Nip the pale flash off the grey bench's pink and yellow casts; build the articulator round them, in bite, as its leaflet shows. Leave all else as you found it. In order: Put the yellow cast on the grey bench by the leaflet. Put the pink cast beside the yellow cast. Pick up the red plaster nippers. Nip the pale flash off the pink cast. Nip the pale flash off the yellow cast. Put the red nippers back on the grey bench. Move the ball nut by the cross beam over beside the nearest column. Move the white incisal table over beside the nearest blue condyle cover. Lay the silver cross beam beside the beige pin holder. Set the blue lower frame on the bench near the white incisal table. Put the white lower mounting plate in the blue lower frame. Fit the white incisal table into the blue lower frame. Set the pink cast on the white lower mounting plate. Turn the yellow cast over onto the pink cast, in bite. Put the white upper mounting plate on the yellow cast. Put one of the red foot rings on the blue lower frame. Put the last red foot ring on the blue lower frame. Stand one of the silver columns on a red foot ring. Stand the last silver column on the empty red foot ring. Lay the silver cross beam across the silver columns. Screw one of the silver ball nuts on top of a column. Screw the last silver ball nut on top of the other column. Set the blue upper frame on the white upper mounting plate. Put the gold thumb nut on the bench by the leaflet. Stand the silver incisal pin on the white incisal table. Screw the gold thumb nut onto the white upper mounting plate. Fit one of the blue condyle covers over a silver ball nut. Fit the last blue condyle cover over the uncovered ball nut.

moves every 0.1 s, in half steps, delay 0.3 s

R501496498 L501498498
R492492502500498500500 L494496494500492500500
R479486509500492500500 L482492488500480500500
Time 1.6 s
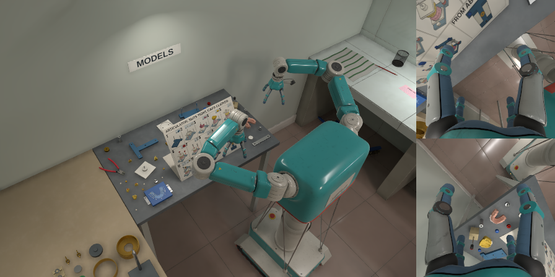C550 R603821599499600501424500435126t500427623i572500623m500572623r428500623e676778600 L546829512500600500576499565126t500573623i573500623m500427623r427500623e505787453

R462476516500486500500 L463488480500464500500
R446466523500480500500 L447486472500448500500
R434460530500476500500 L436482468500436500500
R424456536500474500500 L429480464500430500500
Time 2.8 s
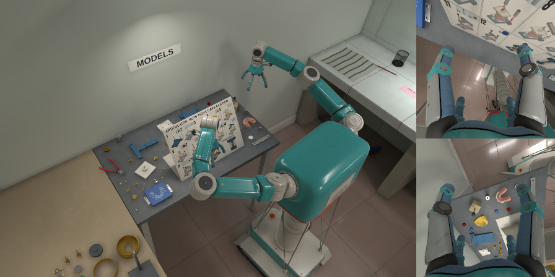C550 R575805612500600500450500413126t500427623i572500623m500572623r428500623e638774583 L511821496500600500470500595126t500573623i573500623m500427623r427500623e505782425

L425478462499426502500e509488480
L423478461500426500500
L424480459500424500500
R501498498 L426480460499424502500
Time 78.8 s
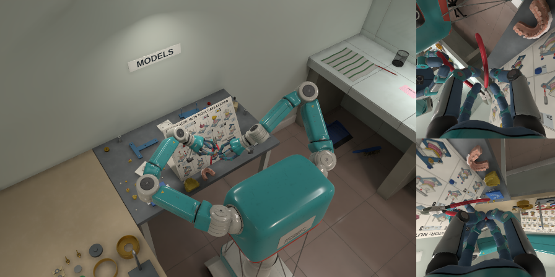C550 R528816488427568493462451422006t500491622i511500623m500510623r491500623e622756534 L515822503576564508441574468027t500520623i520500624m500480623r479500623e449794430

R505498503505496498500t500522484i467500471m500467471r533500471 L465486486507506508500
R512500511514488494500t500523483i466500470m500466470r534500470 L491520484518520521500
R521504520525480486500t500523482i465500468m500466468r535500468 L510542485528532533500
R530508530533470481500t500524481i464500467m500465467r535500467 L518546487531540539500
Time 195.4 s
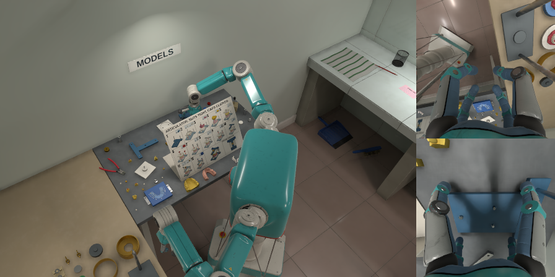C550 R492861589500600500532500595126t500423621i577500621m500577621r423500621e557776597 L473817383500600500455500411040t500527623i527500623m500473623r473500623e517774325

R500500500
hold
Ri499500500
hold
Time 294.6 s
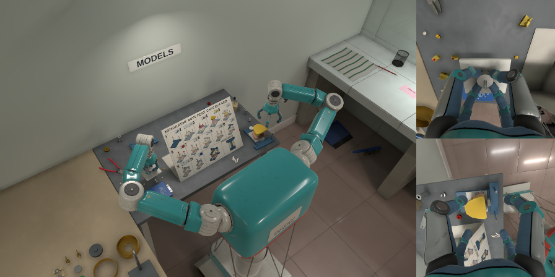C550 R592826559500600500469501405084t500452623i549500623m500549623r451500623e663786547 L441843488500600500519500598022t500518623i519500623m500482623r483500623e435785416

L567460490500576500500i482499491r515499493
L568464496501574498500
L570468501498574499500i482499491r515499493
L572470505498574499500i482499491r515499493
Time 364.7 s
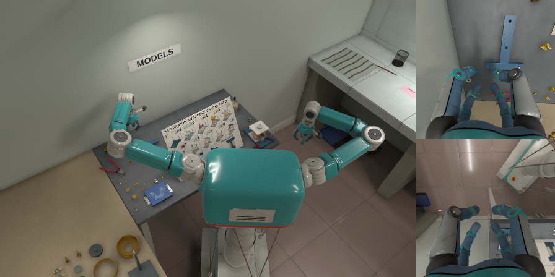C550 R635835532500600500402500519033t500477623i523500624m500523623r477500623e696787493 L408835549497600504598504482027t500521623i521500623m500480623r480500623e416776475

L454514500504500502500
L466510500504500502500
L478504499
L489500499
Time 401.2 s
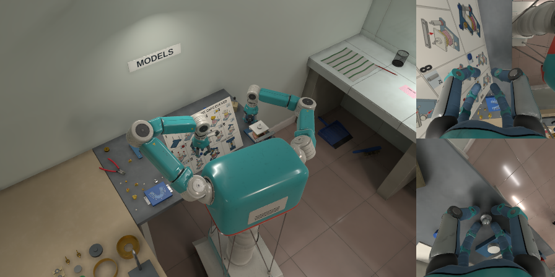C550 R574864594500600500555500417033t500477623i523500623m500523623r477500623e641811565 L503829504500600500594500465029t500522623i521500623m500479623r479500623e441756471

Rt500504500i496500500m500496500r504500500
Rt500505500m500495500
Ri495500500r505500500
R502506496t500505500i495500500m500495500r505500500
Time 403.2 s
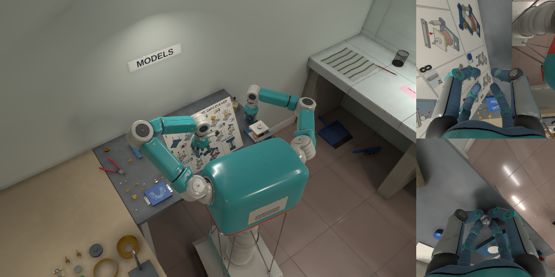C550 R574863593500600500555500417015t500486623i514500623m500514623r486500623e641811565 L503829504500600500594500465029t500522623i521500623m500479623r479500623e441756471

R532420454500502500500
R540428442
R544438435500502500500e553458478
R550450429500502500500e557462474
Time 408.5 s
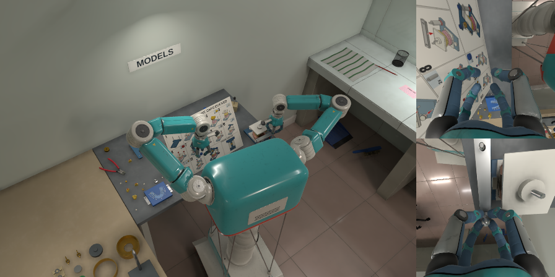C550 R601845555500600500537500593013t500487623i514500622m500514622r487500623e674789546 L503829504500600500594500465029t500522623i521500623m500479623r479500623e441757471

R500500500502566501500m501478486
R500500500500524500500m501477486
Rm501477486
Rm501477486
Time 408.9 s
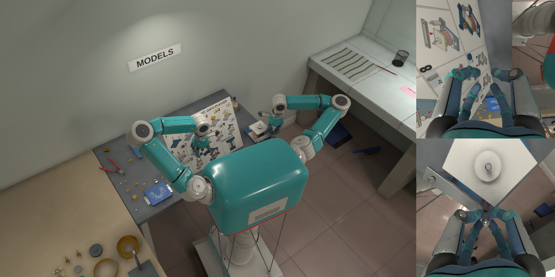C550 R601845555500600500593500537013t500487623i514500622m500514622r487500623e673788546 L503829504500600500594500465029t500522623i521500623m500479623r479500623e441756471

Rt500512493i482500490m501482490r518500490
R500498500500496500500t500504498i494500497m500494497r506500497
R500496500500494500500t500499500i501500500m500501500r499500500
R500490500500488500500t500498500i502500500m500502500r498500500
R501484498500474500500t500497500i503500500m500503500r497500500
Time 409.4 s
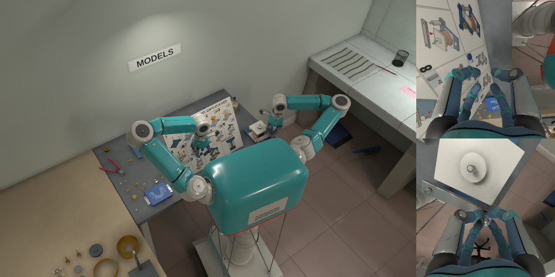C550 R601845555500600500596500527014t500487623i514500622m500514623r487500623e673788546 L503829504500600500594500465029t500522623i521500623m500479623r479500623e441756471

R501480498500440500500
R501482498500408500500t500498500r498500500
R500488500499394502500t500498500i502500500r498500500
R501496498497390501500m500501500e500500500
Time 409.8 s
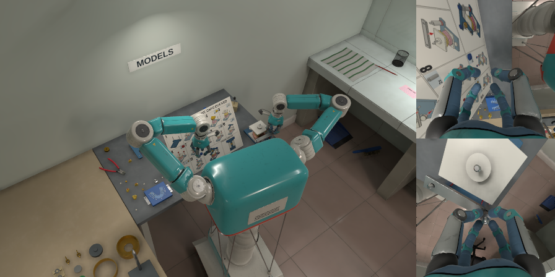C550 R601844555500600500593500537019t500484623i516500623m500516623r484500623e673788546 L503829504500600500594500465029t500522623i521500623m500479623r479500623e441757471

R501498498498388499500
R501498498500388500500
R501498498499388502500
R500498500499390502500
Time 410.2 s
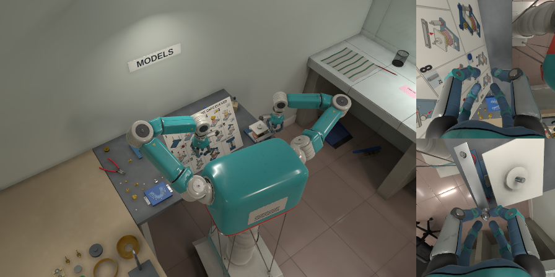C550 R601842555500600500543500590023t500482623i518500623m500518623r482500623e674788546 L503829504500600500594500465029t500522623i521500623m500479623r479500623e441756471

R500498500498390499500
R501498498498388499500e499500502
R501496498500388500500
R501496498499388502500
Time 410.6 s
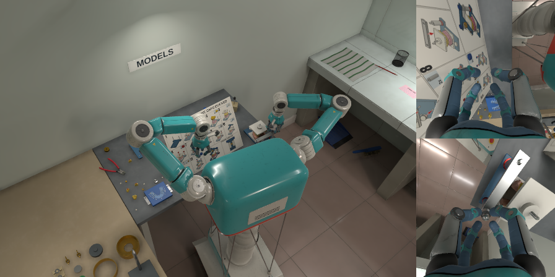C550 R601842555500600500462500593024t500481623i519500623m500519623r481500623e674789546 L503829504500600500594500465029t500522623i521500623m500479623r479500623e441756471

R501498498497390501500
R500498500500390500500
R498498499500388500500
R499498497498388499500
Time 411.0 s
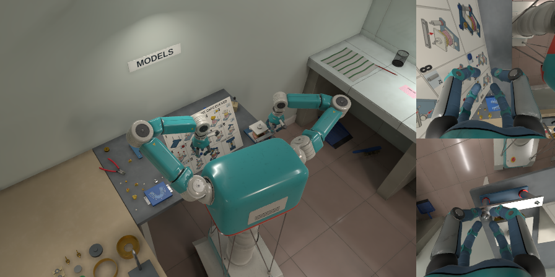C550 R601842555500600500406500534024t500481623i519500623m500519623r481500623e674789546 L503829504500600500594500465029t500522623i521500623m500479623r479500623e441756471

R501498498497388501500
R501498498499388502500
R501498498500390500500e500500500
R500498500500390500500
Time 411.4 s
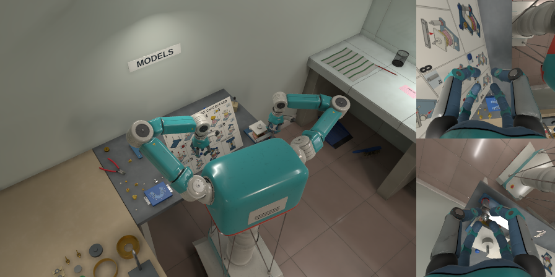C550 R601842555501600500411500454024t500481623i519500623m500519623r481500623e673791547 L503829504500600500594500465029t500522623i521500623m500479623r479500623e441756471

R500500500499388502500
R501504498497388501500
R501506498500390500500
R501506498500396500500
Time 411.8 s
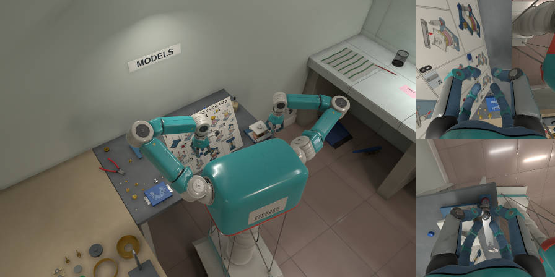C550 R601842555500600500475500403024t500481623i519500623m500519623r481500623e673792547 L503829504500600500594500465029t500522623i521500623m500479623r479500623e441757471

R501504498500434500500
R501500498500476500500
hold
hold
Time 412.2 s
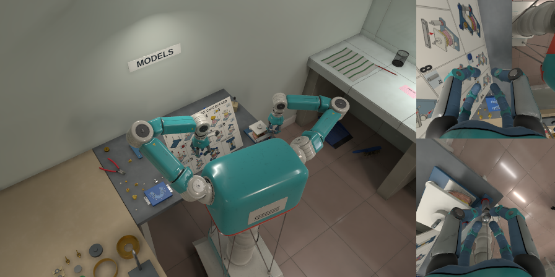C550 R601843555500600500553500415024t500481623i519500623m500519623r481500623e673794547 L503829504500600500594500465029t500522623i521500623m500479623r479500623e441756471

Rt500504500i497500500m500496500r504500500
Ri496500500m500495500r505500500
R500496500t500505500i496500500m500495500r505500500
Rt500505500i496500500m500495500r505500500
Rt500505500i496500500m500495500r505500500
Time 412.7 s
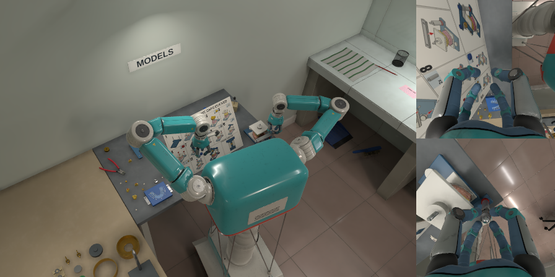C550 R601844555500600500562500421022t500482623i518500623m500518623r482500623e673794547 L503829504500600500594500465029t500522623i521500623m500479623r479500623e441756471

Rt500499500i495500500m500500499r501500500
Rt500507496i491500495m500489494r510500494
Rt500519487i474500482m500472480r527500481
Rt500524484i469500475m500467475r533500474
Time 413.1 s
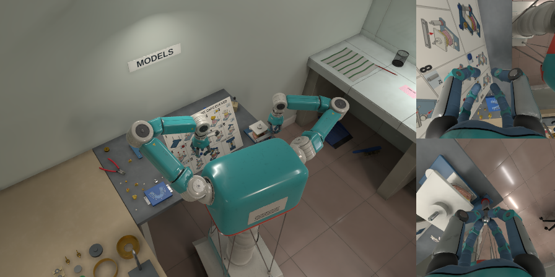C550 R601843555500600500561500421014t500487624i514500623m500514624r487500624e673794547 L503829504500600500594500465029t500522623i521500623m500479623r479500623e441756471

R501498498t500522485i470500477r531500476
Rt500521486
Ri470500477
R501500498500508500500t500521485i470500475m500468474r531500475
R501500498500548500500
R501500498500590500500t500523483i467500472m500465471r533500472e504492497
R501500498502608501500t500526480i464500467m500462466r536500467
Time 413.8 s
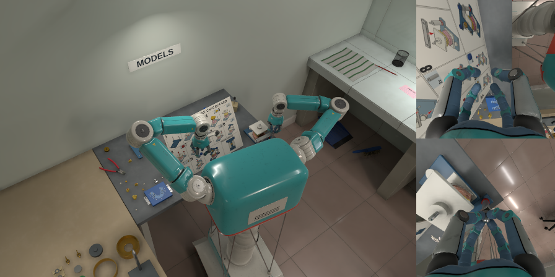C550 R601843555500600500561500421009t500490622i512500622m500512622r489500622e673794547 L503829504500600500594500465029t500522623i521500623m500479623r479500623e441756471

R501500498503612499500t500528478i462500463m500460462r538500463
R501500498501614498500
R501500498500616500500
R502500496502616501500
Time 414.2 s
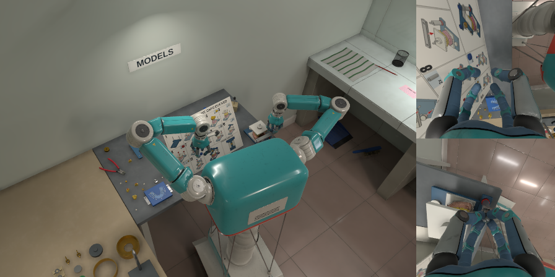C550 R601843555500600500501500400009t500490622i512500622m500512622r489500622e674793547 L503829504500600500594500465029t500522623i521500623m500479623r479500623e441756471

R500500496503614499500
R499500497501614498500
R499500497501614498500e497490501
R499500497503614499500
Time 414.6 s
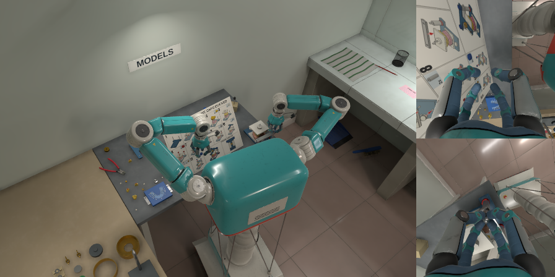C550 R601843555500600500425500433009t500490622i512500622m500512622r489500622e674792547 L503829504500600500594500465029t500522623i521500623m500479623r479500623e441756471

R499500497503614499500
R499500497502614501500
R499500497500614500500
R498500499500614500500
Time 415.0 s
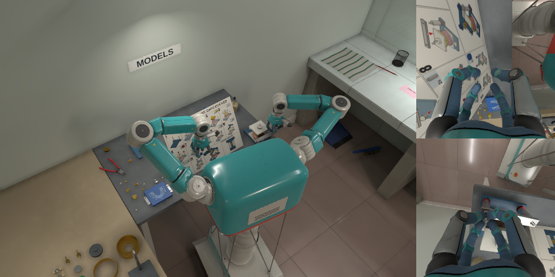C550 R602844555500600500401500511009t500490622i512500622m500512622r489500622e674791547 L503829504500600500594500465029t500522623i521500623m500479623r479500623e441757471

R498500499501614498500
R498500499501616498500
R498500499501616498500
R498500499503614499500t500527478i462501462
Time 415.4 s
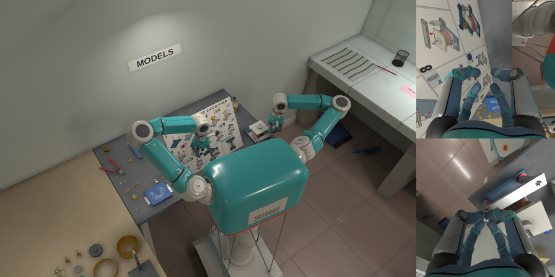C550 R602844555500600500443500582009t500490622i512500622m500512622r489500622e674790546 L503829504500600500594500465029t500522623i521500623m500479623r479500623e441757471

R498502499503614499500
R500502500500614500500
R500500500500614500500
R500500500500616500500e498490499
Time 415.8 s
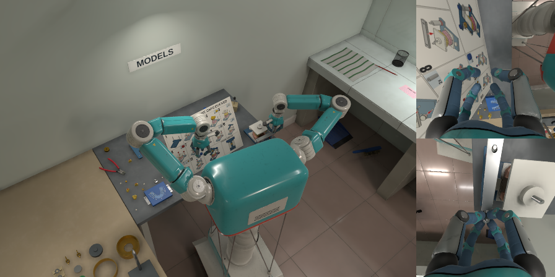C550 R601844555500600501524499597009t500490622i512500622m500512622r489500622e674790546 L503829504500600500594500465029t500522623i521500623m500479623r479500623e441757471

R500502500500608500500
R500502500500568500500
R500500500500524500500
hold
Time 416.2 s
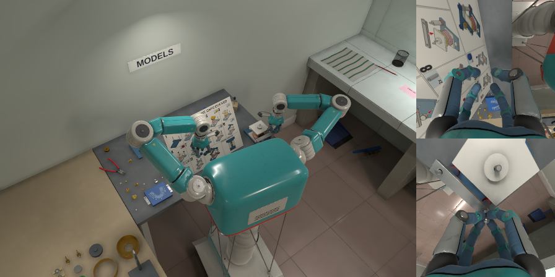C550 R601844555500600500588500547009t500490622i512500622m500512622r489500622e673788546 L503829504500600500594500465029t500522623i521500623m500479623r479500623e441756471

hold
R502500501500498500500t500515491i476501484m500476484r523501485
R502498501500494500500t500499500i499500500m500499500r501500500
R502496501500486500500t500499500i501500500m500501500r499500500
R502492501499474502500t500498500i503500500m500503500r498500500
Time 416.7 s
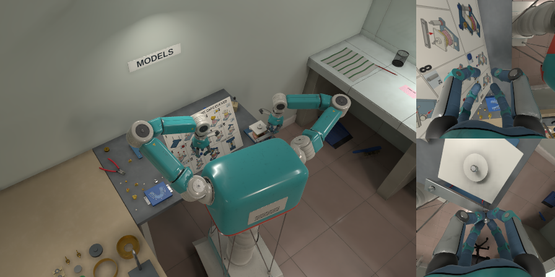C550 R601844555500600500596500528009t500490622i512500622m500512622r489500622e673788546 L503829504500600500594500465029t500522623i521500623m500479623r479500623e441756471

R503490499499442502500t500499499r498500499
R501488498500408500500r499500499
R499492497500392500500
R500496500497390501500t500499500m500501500r498500500
